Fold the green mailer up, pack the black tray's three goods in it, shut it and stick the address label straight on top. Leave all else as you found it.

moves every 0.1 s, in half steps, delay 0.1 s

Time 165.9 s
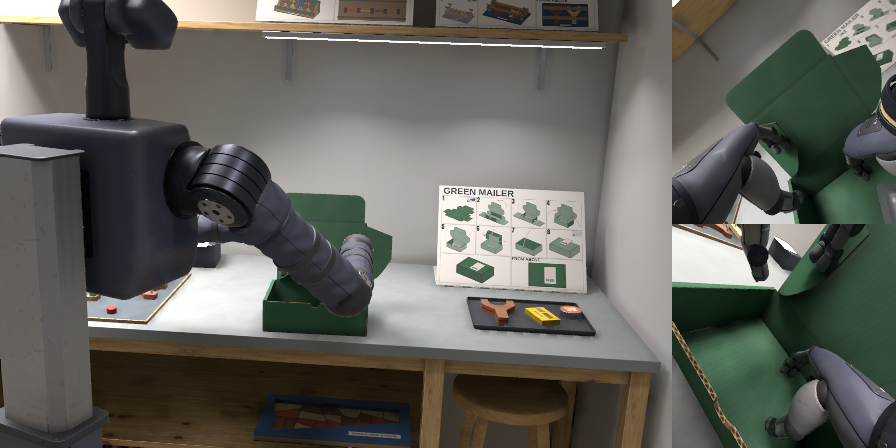C514 R502661672500600501467499594066t514506624i523586625m506587625r490541564l479539559e506611571 L474628678509589544482545413062t515492624i524416625m506414625r490459566l479461560e385601649

R501494496t501496501i500506500m500505501r500500502l500500501 L487496450467506509500i500497500e495498503
R502468494t501497501i501504500m500503501 L512500458464502509500t500501500i500497500m500499500
R512436492500504500500t501499500m500502500 L530510470467500509500
R522416487502510501500 L534520484474498507500t500503500i500498500m500497500
R537412481500516500500t500508500i500496500m500496499r500500499l500500499 L533530504479494506500m500497500
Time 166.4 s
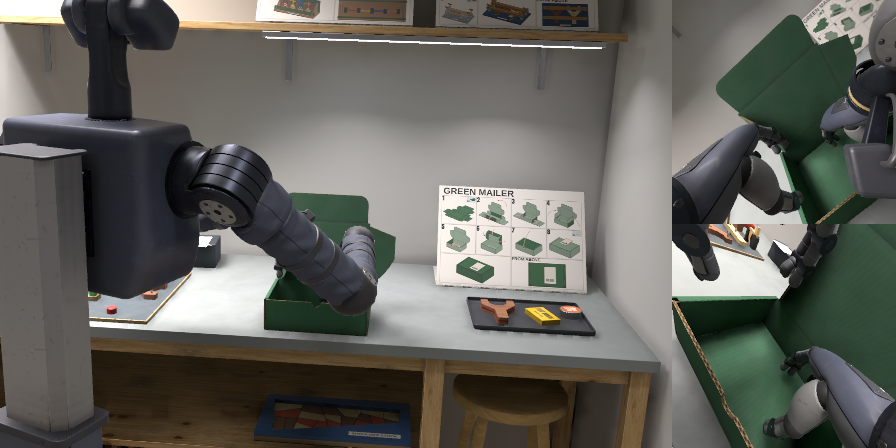C514 R503654671500600500467500594073t515503625i524591625m506591625r490541566l479539560e508610570 L474628667504598518476518405065t515493624i524412625m506414625r490459566l479461560e387600648

R551418480500518500500t500502500i500498500m500498500r500499500l501500500 L533540520482492503500t500504500i499498500m500496500
R572432482500520500500t500510500i499495500m500495500r500500499l500500499 L532544527485492503500e533488489
R592446486500522500500t500498500i500501500m500500501r500500501l500500501 L531544526487494503500e531476497
R607456488500524500500i500501500 L520526517i500499500e519480503
R607462490500524500500t500496500i500501500m500501500 L506508505498498499500
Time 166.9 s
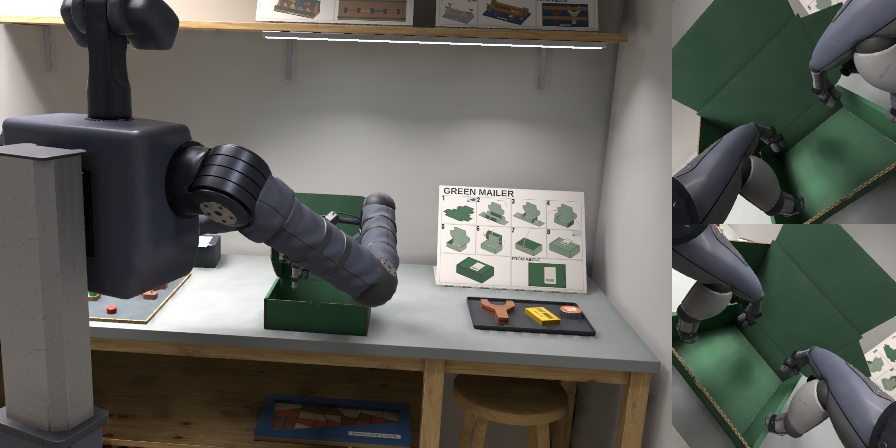C514 R519634666500600501484499599062t515510624i524587625m506587625r490540566l478539559e517603565 L482638670500600501481501402072t515497624i523410625m506409625r490459566l479461560e397597645

R594466503500518500500 L498500499498500499500
R580468520503512500500t500502500i500497500m500497500r500500499
R564472538t500507500i500497500m500497500l501500499
R551478545504502498500t500502500i500498500m500498500
R528488532t500508500i500496500m500496499r500500499
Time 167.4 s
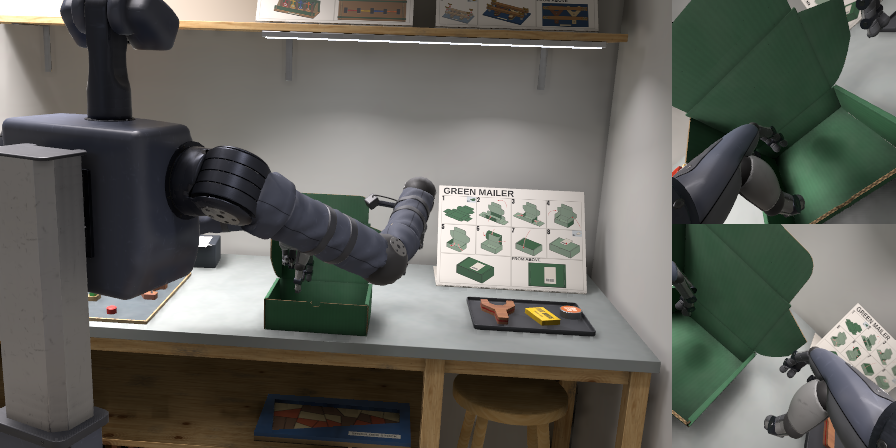C514 R543625669499600502498498600063t515508625i524586625m506586625r490540566l479539560e521593571 L483639671500600500482500402073t515497624i523409625m506409625r490459566l479461560e397597645

Rt500498500i500501500m500501500r500500501
Ri500501500m500501500
hold
hold
hold
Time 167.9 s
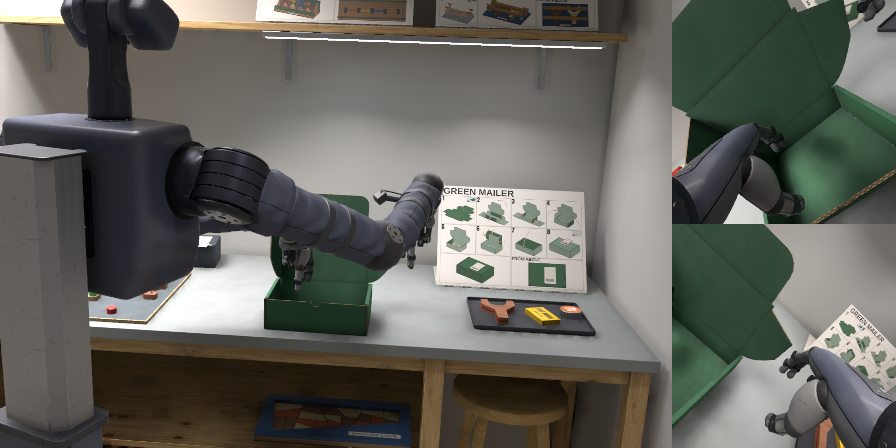C514 R547623673500600503498497600062t515509625i524585625m506586625r490540567l479539559e520590576 L483639671500600500482500402073t515497624i523409625m506409625r490459566l479461560e397597645

R499500502 L499500502
Rr500500499 L497498500
hold
hold
hold
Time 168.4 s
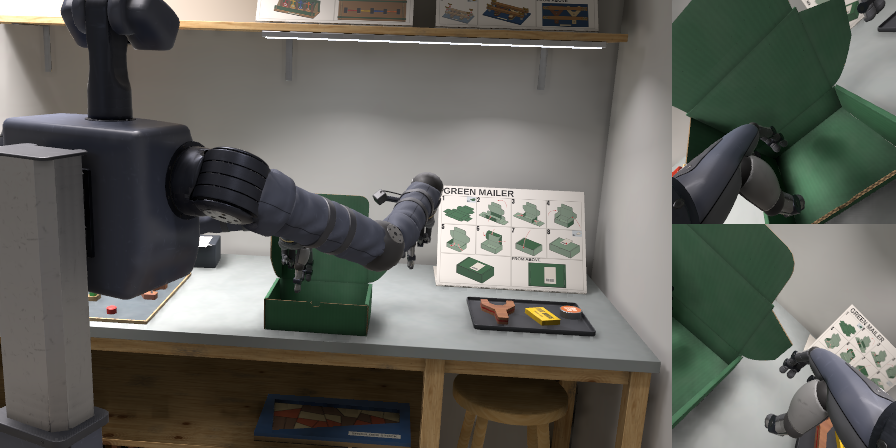C514 R547623673500600503499497600062t515508625i524586625m506586625r490540566l479539559e520590576 L483639671500600500482500402073t515497624i523409625m506409625r490459566l479461560e397597645

L503544505500502500500e500494503
R499500504 L508586512500504500500e505488504
R503502531502504501500 L508596515500504500500e513488500
R501504555502508501500 L508580512e515498492
R481504544500508500500 L505556509
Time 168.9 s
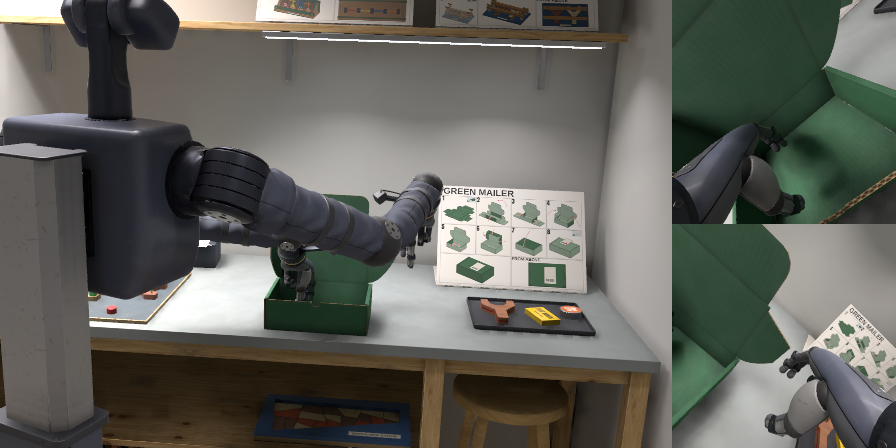C514 R548623677500600504501496600062t515508625i524586625m506586625r490540566l479539559e518588578 L485655673500600500479500402073t515497624i523409625m506409625r490459566l479461560e399595646

R463502516 L500538503
R464500478501502498500 L498528499
R474500450503500500500 L497530495
R482506441506500499500e528542419 L498532496
R479508444510500501500 Lt501500500
